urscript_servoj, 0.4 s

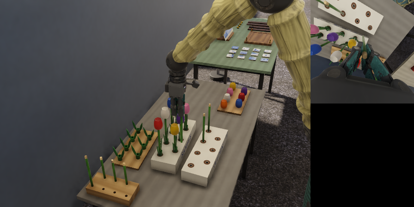R joints 154 -4 -41 120 28 -46 -39, 535 -513 319, 0 0 -100, 32 95 1, 8. Torso joints 617. Base. Camera 619 574 1043, 1 -85 -53, -100 3 -5
servoj([2.6901, -0.0625, -0.7228, 2.0878, 0.4868, -0.8027, -0.6838])
rq_move(236)
set_torso([0.617])
set_base([0.000, 0.000, 0.0000])

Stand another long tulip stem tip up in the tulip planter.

servoj([2.6941, 0.0162, -0.7488, 2.1813, 0.4730, -0.6713, -0.7603])
rq_move(255)
set_base([0.000, 0.000, 0.0002])
